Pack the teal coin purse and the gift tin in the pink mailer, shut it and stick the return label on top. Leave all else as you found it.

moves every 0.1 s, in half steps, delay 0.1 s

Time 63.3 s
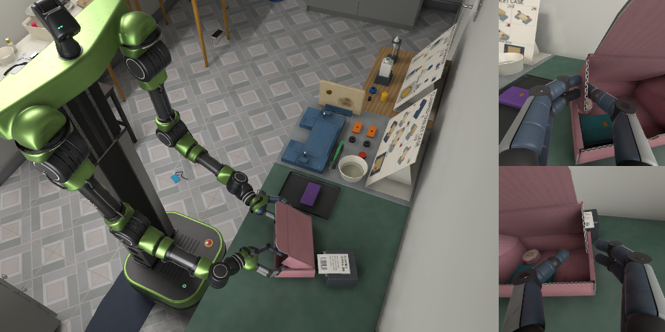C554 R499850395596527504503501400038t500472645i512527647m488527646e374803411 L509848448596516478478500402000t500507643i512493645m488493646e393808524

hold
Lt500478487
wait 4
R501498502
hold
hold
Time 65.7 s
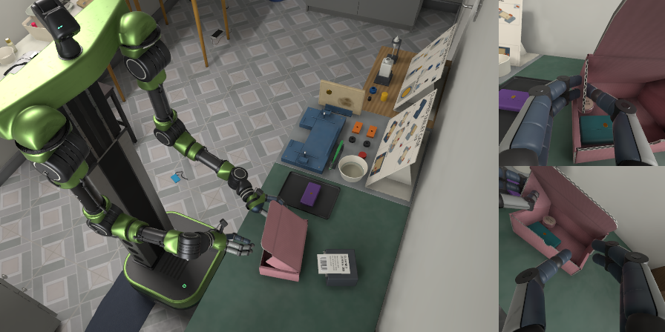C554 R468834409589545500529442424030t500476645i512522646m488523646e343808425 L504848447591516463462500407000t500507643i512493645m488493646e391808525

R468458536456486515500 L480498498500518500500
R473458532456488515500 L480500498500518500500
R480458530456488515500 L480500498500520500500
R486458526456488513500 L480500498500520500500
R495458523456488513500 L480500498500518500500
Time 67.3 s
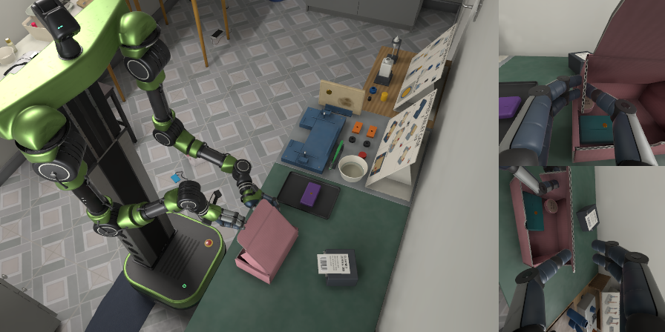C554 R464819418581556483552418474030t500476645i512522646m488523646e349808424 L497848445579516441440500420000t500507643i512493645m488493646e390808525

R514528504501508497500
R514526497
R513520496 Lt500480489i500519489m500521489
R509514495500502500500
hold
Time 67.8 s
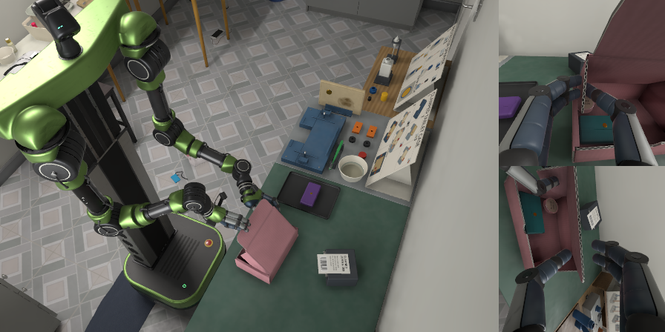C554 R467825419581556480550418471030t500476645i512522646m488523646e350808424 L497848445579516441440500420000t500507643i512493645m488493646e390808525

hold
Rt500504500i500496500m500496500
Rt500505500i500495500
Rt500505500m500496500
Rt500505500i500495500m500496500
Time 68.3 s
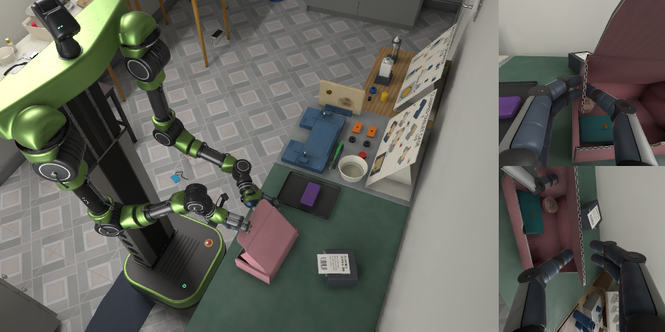C554 R468825418580556480550418471022t500480645i512518646m488520646e350808424 L497848445579516441440500420000t500507643i512493645m488493646e390808525

Rt500505500i500495500m500496500
Rt500505500i500495500m500496500
Rt500505500i500495500m500496500
Rt500505500i500495500m500496500
Rt500505500i500495500m500496500
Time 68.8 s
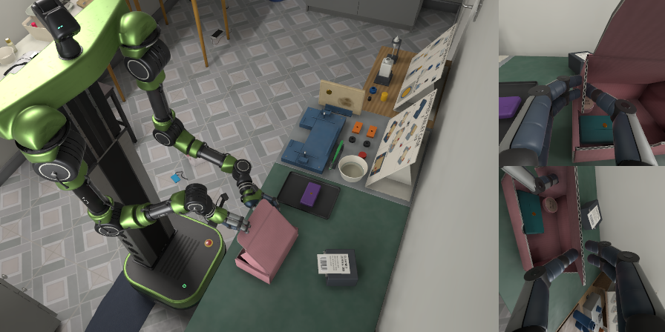C554 R468825418580556480550418471008t500488645i512512647m488514646e350808424 L497848445579516441440500420000t500507643i512493645m488493646e390808525

Rt500505500i500495500m500496500
Rt500499500i500495500m500496500
Rt500499500i500499500m500495500
Rm500495500
Rm500495500
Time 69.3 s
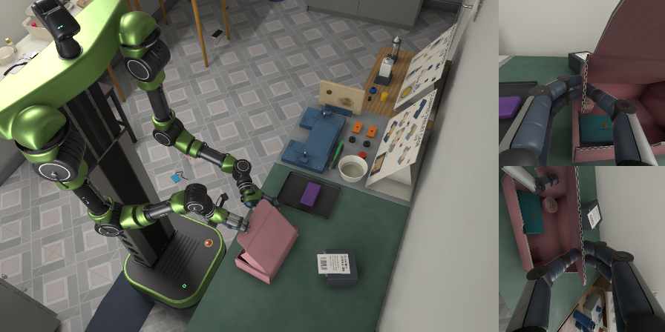C554 R468825418580556480550418471003t500488646i512508647m488508647e350808424 L497848445579516441440500420000t500507643i512493645m488493646e390808525

Rt500506498i500495498m500497499
Rt500516492i500486494m500490495
Rt500525486i500480490m500483490
Rt500526484i500478488m500481489
Rt500525485
hold
Rt500524486
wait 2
Lt500490496i500510496m500511495
Lt500499500i500501500m500501500
Lt500501500i500499500m500499500
Lt500502500i500497500m500497500
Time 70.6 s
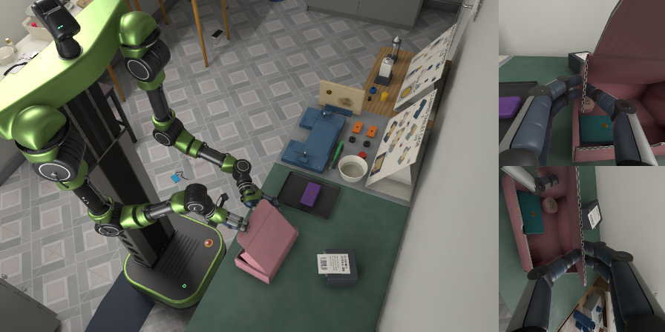C554 R468825418580556480550418471000t500492644i512507646m488505646e350808424 L497848445579516440440500420001t500509644i512491646m488491646e390808525

Lt500503499i500497499m500497499
Lt500509500i500491500m500490500
Lt500513501i500489501m500489501
Lt500510502i500490501m500491501
Lm500495500
hold
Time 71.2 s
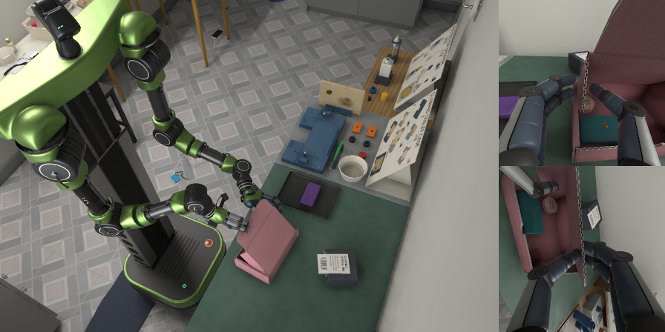C554 R468825418580556480550418471000t500492644i512507646m488505646e350808424 L497848445579516440440500420025t500522645i512480646m488480647e390808525

L490494508
L476486523
L465476548
L460466568501500502500
L489466573507500508500
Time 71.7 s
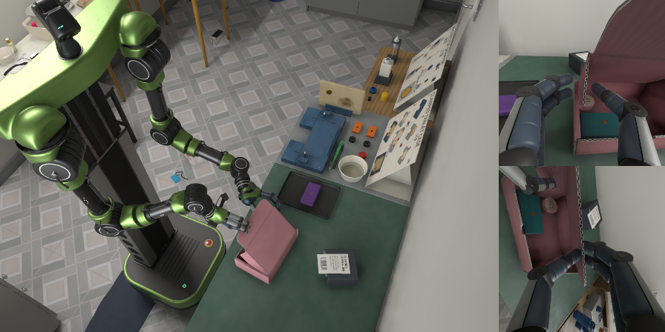C554 R468825418580556480550418471000t500492644i512506646m488505645e350808424 L493846450579516440440500420027t500523645i512478646m488479646e383807528

L545472559512500517500
L588478529521502525500t500495500i500504500m500504500
L602476497525502532500
Ri500477488 L590472474529502537500t500495500i500504500m500504500
L575466458532500538500t500495500i500504500m500504500
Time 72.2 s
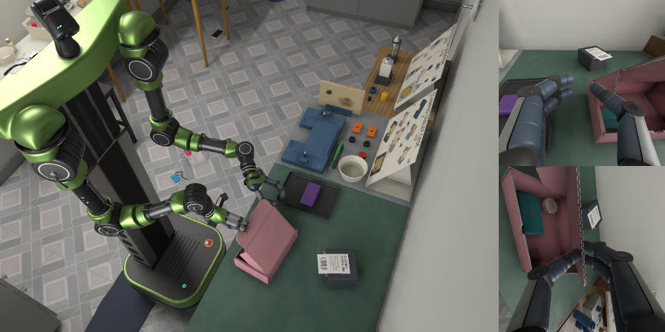C554 R468825418580556480549418471000t500492644i512506646m488505645e350808424 L504841458574535442438500421020t500518645i512481646m488482646e393808523

L561466448532500538500t500495500i500504500m500504500
L552468436532500538500t500495500i500504500m500504500
L538482420532502538500t500495500i500505500m500504500
L524500401529502537500t500495500i500505500m500504500
L500522388525502532500t500495500i500505500m500504500
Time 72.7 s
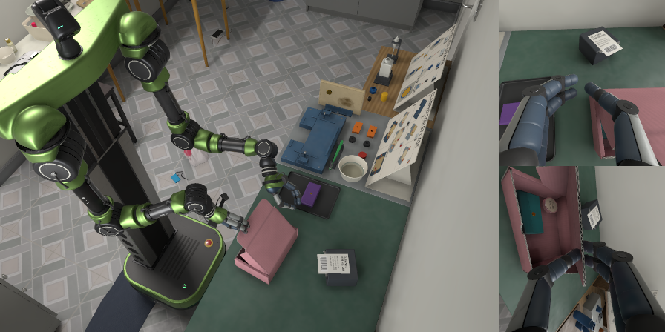C554 R468825418580556479549418471000t500492644i512506646m488505645e350808424 L516837445559565453437500422007t500511645i512487646m488487646e416805515

L479538382521500525500t500495500i500505500m500504500
L464550381517500520500i500505500m500504500
L458556381514502516500i500505500m500504500
L456556382511502515500m500504500
L457554386511502515500t500497499i500502499m500502499
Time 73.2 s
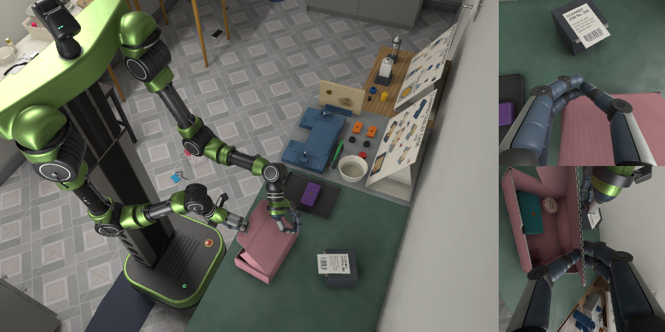C554 R468825418580556480549418471000t500492644i512506646m488505645e350808424 L512846420546581463437501422000t500506646i512494647m488493646e426800501

L462548399511500513500t500488494i500508496m500508496
Rt500523487i500477487 L469538422508500510500t500479488i500515492m500514493
L478524448504500507500t500479487i500517491m500516492
L487512475t500486492i500512494m500510495
Lt500494497i500506497m500505498
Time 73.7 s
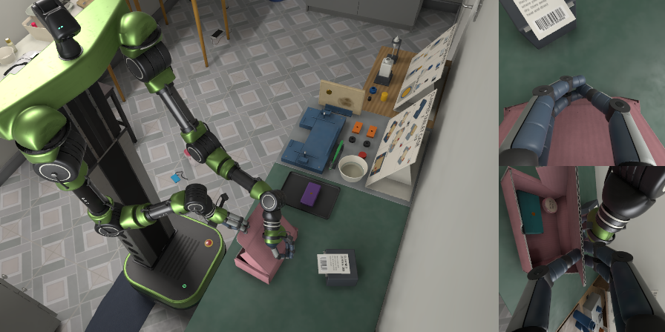C554 R468825418580556480549418471000t500492644i512506646m488505645e350808424 L506856402539586468437500423000t500500643i512497645m488496645e431794491

L496500499t500501500i500501500m500499500
Lt500502501i500499501m500498501
Lt500501500
L497500503
L492506503i500500499
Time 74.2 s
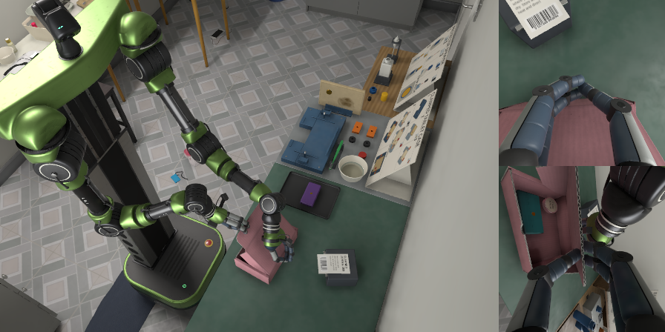C554 R468825418580556480549418471000t500492644i512506646m488505645e350808424 L505856402539586468437500423000t500503644i512495647m488494646e431794490

L487514504500502500500
L484520503
L487522504i500501500
L492520503
L496518501
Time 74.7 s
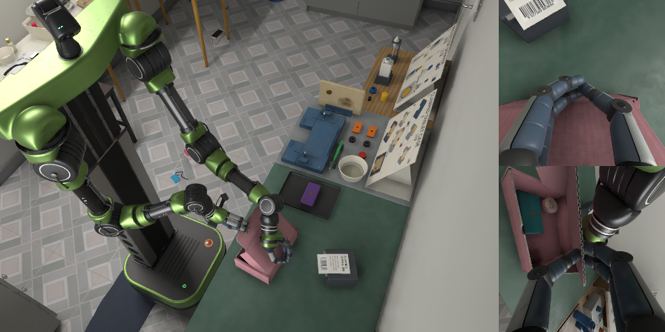C554 R468825418580556480549418471000t500492644i512506646m488505645e350808424 L503860402539587468436500423000t500503644i512495646m488494646e430795491

R495502504499502496500 L496512501
R492506507495502491500
R486512509491502486500 Lm500501500
R484518510488502483500
R482524510486500477500
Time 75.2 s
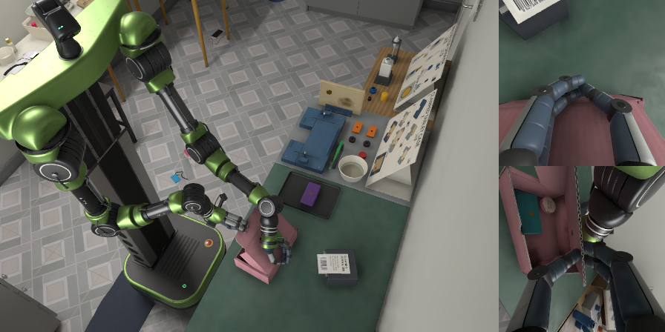C554 R466827419584550476544414474000t500492644i512506646m488505645e344808424 L503862402539587468436500423000t500503644i512495646m488494646e430795491

R484528510483500474500
R486532509482500470500
R488536508481500468500
R491538505480500467500
R495540504478500467500
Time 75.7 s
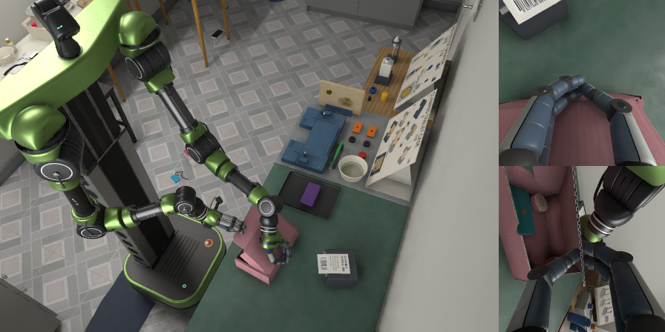C554 R464833421592528471524404485000t500492644i512506646m488505645e332807421 L503861402539586468436500423000t500503644i512495646m488494646e430795491

R498540501479500469500
R502540499479500469500t500517491i500483491m500485492
R506538498482498472500t500506498i500494498m500495498
R509538497483498476500t500499500i500501500m500501500 L497502503
R511536496487500481500t500499499i500503500m500502500 Lt500499500
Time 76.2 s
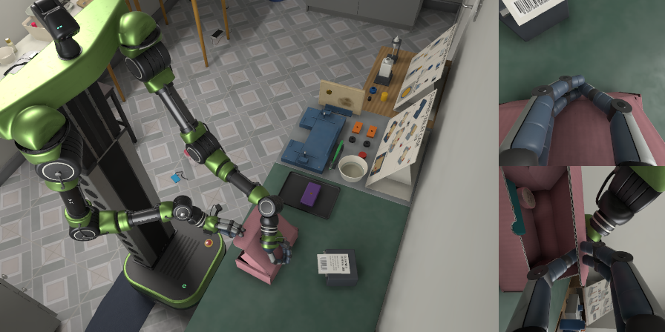C554 R464840420595503469503400499000t500490645i512506645m488507645e328806420 L503861402539586468436500423000t500503644i512495646m488493646e430795490

R513534494490500484500t500498499i500504500m500502500
R515530493494500487500t500497499i500504500m500503500
R515528493494500489500t500490501i500511501m500509501
R516524492t500492501i500512501m500509500
R516522490i500511501m500507500
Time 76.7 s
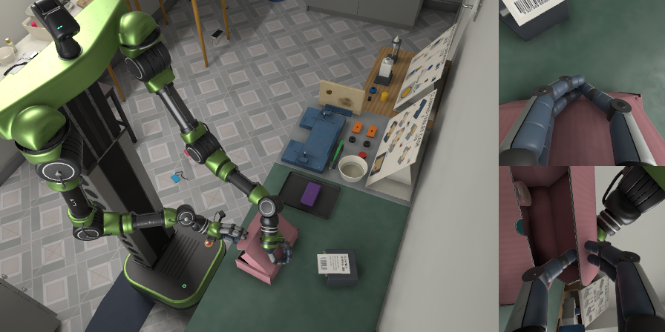C554 R466846419595492470493400505020t500482645i512517646m488520647e331807420 L503861402539586468436500423000t500503644i512495646m488493646e430795491

R516516490i500507501m500503500
R514512491m500499500
R513508494m500496499
R513506494i500499500m500493499
Ri500496500m500490499 Lt500499500i500502499
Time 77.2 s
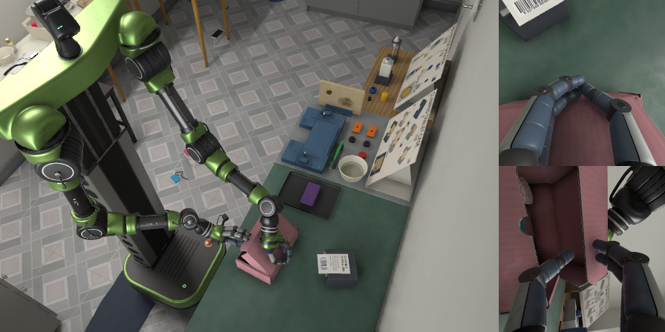C554 R469848418595491470492400505029t500480645i512524647m488528647e334807421 L503861402539586468436500423000t500503644i512495646m488493646e430795491

Ri500495500m500488499
Rm500487498
Rm500486498 Li500501499
Rm500485497
Rm500484497
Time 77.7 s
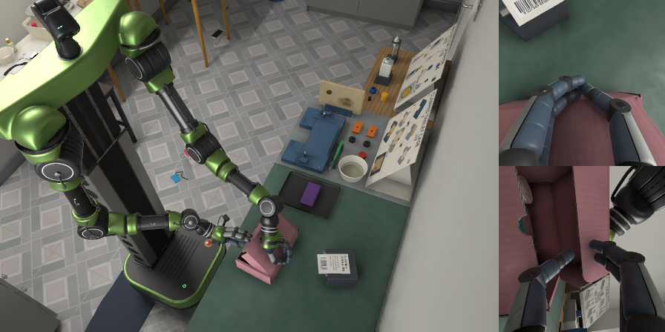C554 R469848417595491470492400505024t500480645i512519647m488524648e334807422 L503861402539586468436500423000t500503644i512495646m488493646e430795491

Rm500485496 Li500501500
Rm500486496
hold
hold
hold
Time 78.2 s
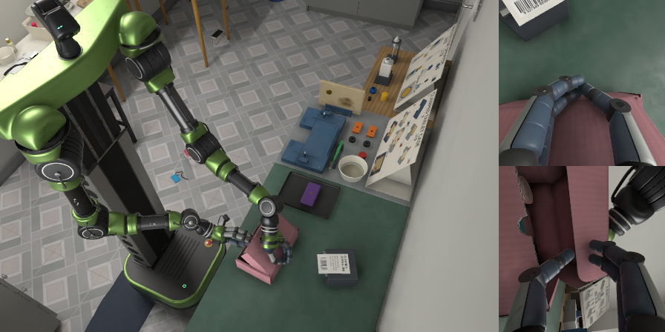C554 R469848418595491470493400505020t500480645i512519647m488516646e334807422 L503861402539586468436500423000t500503644i512495646m488493646e430795491

hold
R501500497501500504500m500494498
R503496495508498512500m500495498 L497500503497496499500
R502492493515498525500t500496501i500504500m500500499 L497500503496496495500
R499492496522498533500t500495501i500505500m500503500 L494500502492496490500i500502499
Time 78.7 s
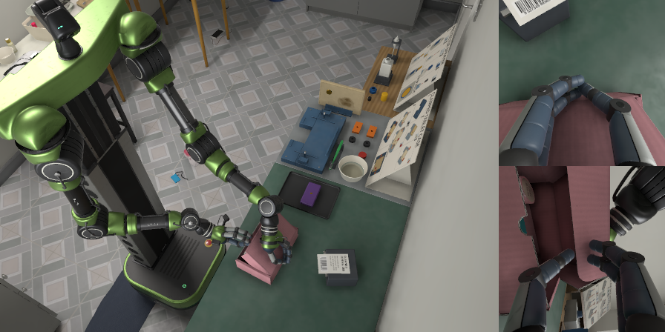C554 R469848417595498470498400502021t500479645i512520647m488514645e334807422 L503861402540586467437500423000t500503644i512495646m488493646e430795491

R497496503524498539500m500505500 L494498502490498489500
R494502506525498538500t500498500m500505501 L494498502489498487500
R492504509525498538500m500504500 L497498503489498487500
R492506509526498540500 L497500503489500485500
R491506510524498540500m500502501 L494500502487500485500
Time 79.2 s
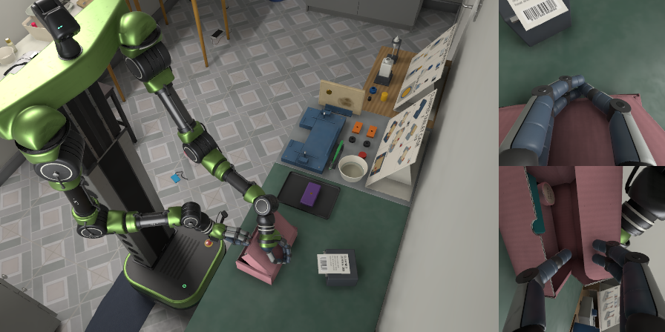C554 R467849418592528473525404485031t500475646i512524647m488523645e335807423 L503861402548579462437500422000t500503644i512495646m488493646e426798494

R491508510524498539500 L494500502486500484500
R489512510522498535500 L495500504484500482500
R491514510518500530500 L495500504482500479500
R489520510515500525500 L495500504482500477500
R490526508m500502502 L495500504479500475500
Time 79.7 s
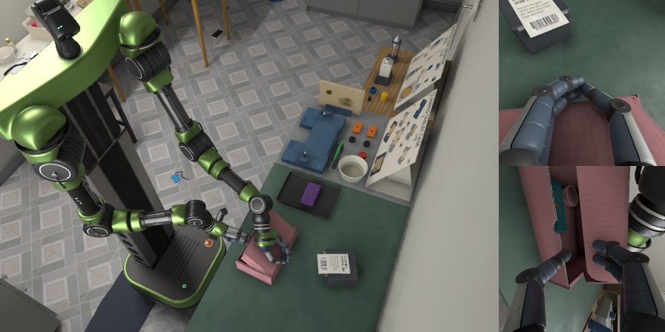C554 R465853420582553479547416473031t500475646i512524647m488523646e340808423 L503860402557568454437500422000t500503644i512495646m488494646e421801499

R490528508 L495500504479500475500
R491530505m500503502 L493500504479500475500
R492530507 L493500504479500475500
R494526506m500504501 L493500504482500477500
R494520506 L496502506483500480500
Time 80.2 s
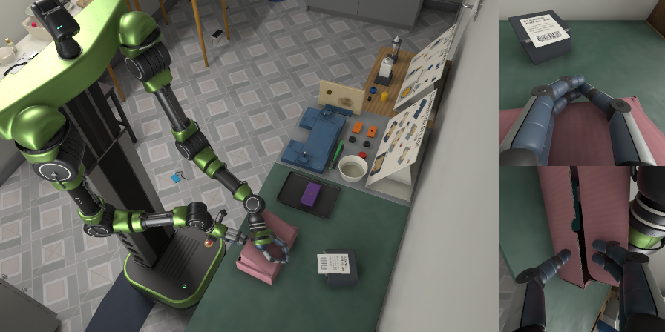C554 R462859421581556480549418471031t500475646i512524647m488522647e340808423 L503859402567551446438500422000t500503644i512495646m488494646e417803502

Rm500505501 L496502506489500485500
Rm500506501
hold
Rm500507501 L495502504497502497500
hold
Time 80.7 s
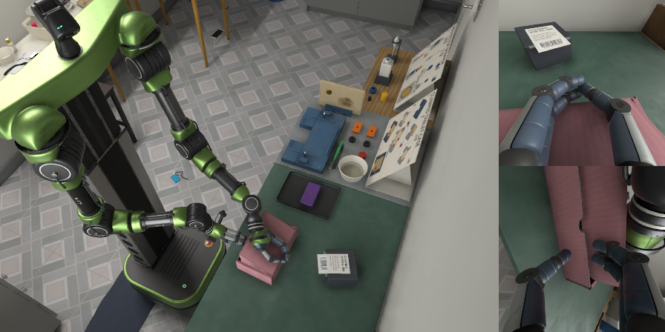C554 R462861421581556480550418471030t500475646i512524647m488522646e339808423 L503859402570545445438501422000t500503644i512495646m488494646e416803503

Rm500508501
Rm500508501
R496496501t500503499i500498499m500501500
R485496505t500507498i500495499m500496500 L495504504494500496500
R470494510t500511497i500491498m500493499 L495502504491502492500i500501499
R454494513t500512496i500490497m500491498 L495502504489502487500
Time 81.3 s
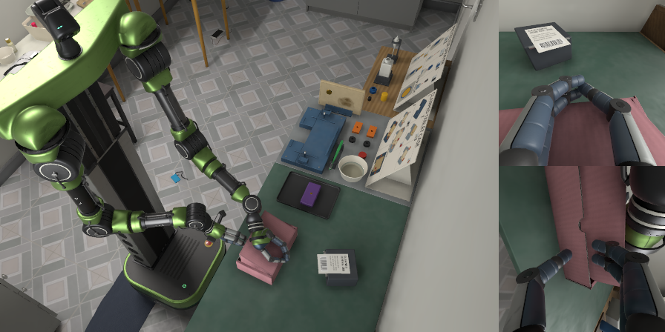C554 R460861422581556480549418471024t500480645i512521646m488520646e337808423 L503859402570544444438500422000t500503644i512495646m488494646e416803503

R453486503t500496502i500501501m500502501 L495500504485500482500
R461474479t500492503 L493500504480500477500i500501500
R480464454500498500500 L493500504476500472500
R495460436 L494500506475500470500
R508460430499498498500t500499500 L494502506476500472500
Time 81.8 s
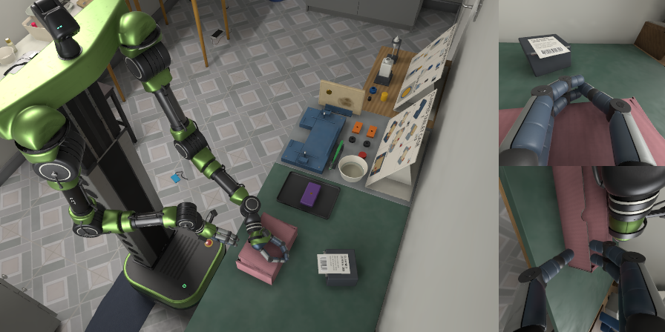C554 R453856418581556481550418471025t500478646i512520647m488521647e331807424 L502858402575527440437500422000t500503644i512495646m488493646e416803503

R516462427i500501500 L496502506479500475500
R524464427497498497500 L496500506482500479500
R533468428497496497500 L496500506485500482500
R543476433496494495500 L497502505
R554482440496494495500 L499502504493500492500
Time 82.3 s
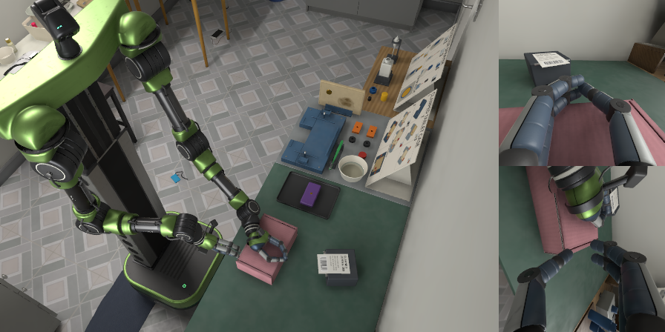C554 R458849403582554482549417473026t500478646i512521647m488521647e337808426 L502857403578508438437500422000t500503644i512495646m488494646e419802499

R562490447496494493500 L499496503
R569496454494494494500 L497486503
R573502459494492494500 L497474505503504501500t500501500i500500499m500500499
R573504461494492494500 L498462513511508507500t500509500i500493500m500494500
R573502465493490492500 L499454522521512512500t500516501i500487500m500487500
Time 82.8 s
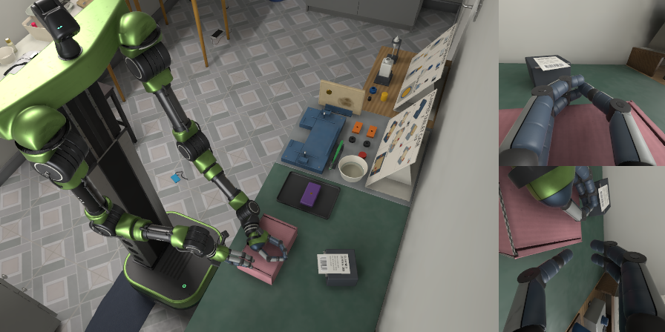C554 R472848392585550485547414479026t500478646i512521647m488521647e351808422 L502855403577507437437501423000t500504644i512494646m488494646e417803503

R573502467495490491500 L501450534529512516500t500517501i500485501m500486501
R575502471495490491500 L505450540534514518500
R578504476493490492500 L509456546536514519500
R582504485493490492500 L513462546539514521500i500498500
R583500495493490492500 L514466548539514521500
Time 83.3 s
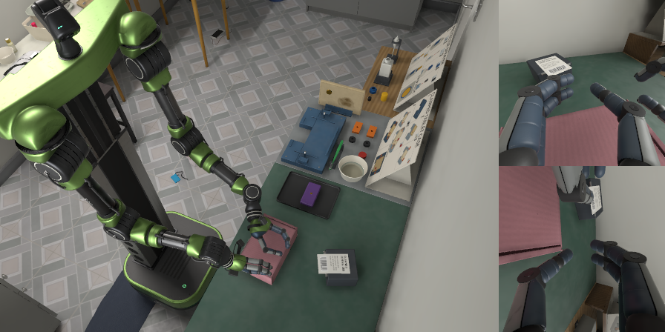C554 R489849386589544489542410486026t500478646i512521647m488521647e366806417 L502846410568530433428508431025t500522645i512479647m488479647e411806511

R582496506493490492500 L514464548539514521500
R579494516493490492500 L513462551539514521500
R578492524495490491500 L512462549539514521500
R576492531495490491500 L512464549537514521500
R575492534495490491500 L513464546537516521500
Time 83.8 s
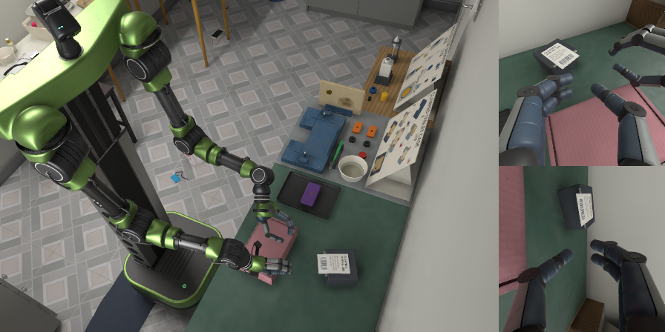C554 R506848388592538494537407493026t500478646i512521647m488521647e380802414 L505839420555557439420514442026t500522645i512479647m488479647e416805510

R573492535494490494500 L513464544537516521500
R567492535494490494500 L513462544537516521500
R559492531496492493500 L512462542537516521500
R547492526496494495500 L511466539534514518500
R534492520497496497500 L506472530528512514500
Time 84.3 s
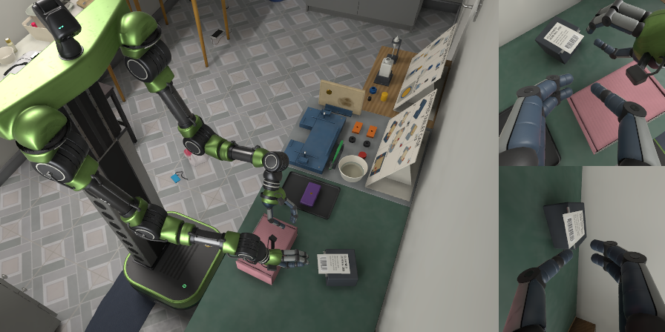C554 R521847395595533499533405499026t500478646i512521647m488521647e391796414 L507832430538579452412515455026t500522645i512479647m488479647e428800505

R523494513497496497500 L503482520518508511500
R511496507499498498500
L499494503
hold
R496498501
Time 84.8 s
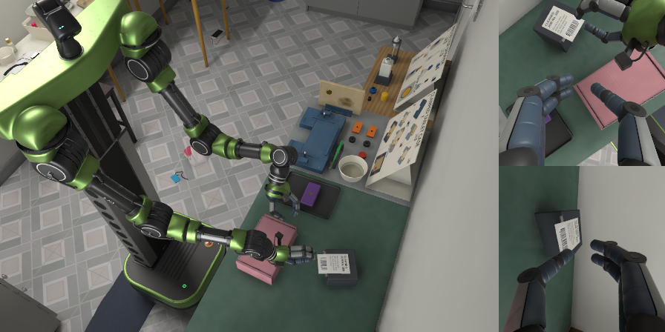C554 R525846397595531501531405501026t500478646i512521647m488521647e394795414 L508830433531586459409514460026t500522645i512479647m488479647e432798503

hold
R498500501 L498500501
R498510501e506508498 L498510501e504508499
R498526501e506524498 L498526501e504524499
R498542501e504540499 L498542501e504540499
R498550501e506548498 L498552501e504550499
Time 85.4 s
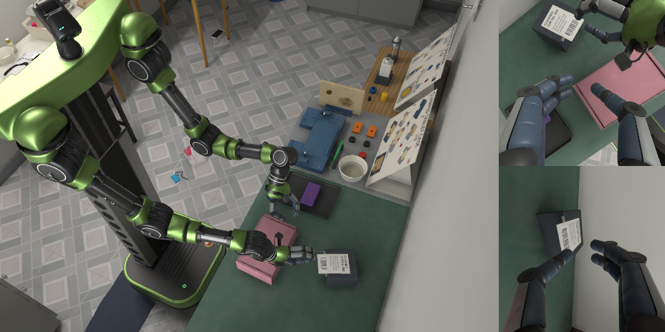C554 R525849398595531501531405501026t500478646i512521647m488521647e394798414 L508832433531586459409514461026t500522645i512479647m488479647e432801503

R498550501e504552499 L498550501e504552499
R498538501e504542499 L498538501e504542499
hold
hold
R496500501
